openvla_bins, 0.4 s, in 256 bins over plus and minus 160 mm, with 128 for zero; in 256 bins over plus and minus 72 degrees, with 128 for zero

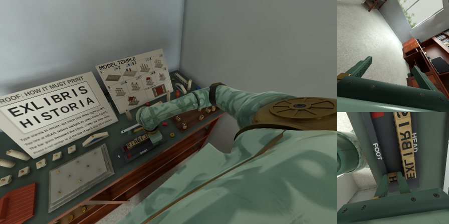R -74 149 587, 0 63 78, -53 -66 53, 25. L -239 770 348, 29 88 -39, -66 -11 -75, 110. Base. Head -38 51. Camera 1381, 0 -63 -78

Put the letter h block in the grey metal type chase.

128 128 128 128 128 128 92 128 128 128 128 128 128 255 128 128 128 128 128
